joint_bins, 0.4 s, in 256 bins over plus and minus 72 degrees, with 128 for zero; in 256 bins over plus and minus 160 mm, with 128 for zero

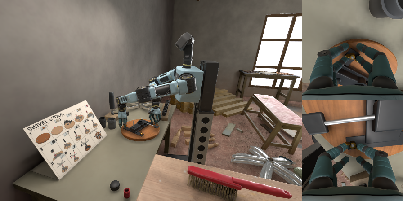R joints 65 23 -104 118 -122 81 -43, 277 -19 61, 0 0 -100, 81 -59 0, 19, tips 20 -17 131, 19 18 131, -19 17 131, -19 -16 131. L joints 78 16 -105 65 -92 68 -32, 534 83 61, -1 0 -100, 12 -99 0, 16, tips 18 16 131, 19 -16 131, -19 -17 131, -19 17 131. Torso joints 651. Base. Camera 227 1143 670, 7 -94 -34, -100 -8 2

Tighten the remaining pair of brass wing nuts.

141 129 128 133 140 127 84 0 127 129 127 128 127 128 128 128 128 128 128 128 136 143 126 147 129 130 172 41 128 128 128 128 127 128 128 125 129 128 130 128 129 128 128 128
